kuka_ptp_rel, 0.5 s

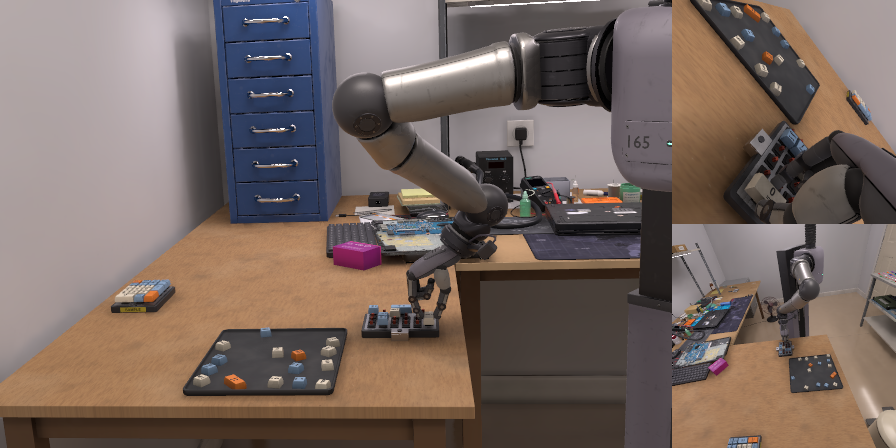R joints 86 41 -32 134 -22 88 30, 110 -390 35, 0 0 -100, 66 -75 0, 6, tips 13 25 104, 13 51 106, 6 37 59, -8 34 52. Torso joints 806. Base. Camera 1040 461 464, -64 -74 -21, -75 66 -5

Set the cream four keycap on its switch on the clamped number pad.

PTP_REL {A1 6.69, A2 -4.74, A3 -4.99, A4 4.12, A5 0.05, A6 -2.34, A7 2.53}
GRIP(17.3)
SET_thumb({thumb_x -0.1, thumb_y -7.4, thumb_z 0.1})
SET_index({index_x -1.0, index_y 10.0, index_z 0.1})
SET_middle({middle_x 0.0, middle_y 0.2, middle_z 2.0})
SET_ring({ring_x 0.0, ring_y 0.0, ring_z 1.6})
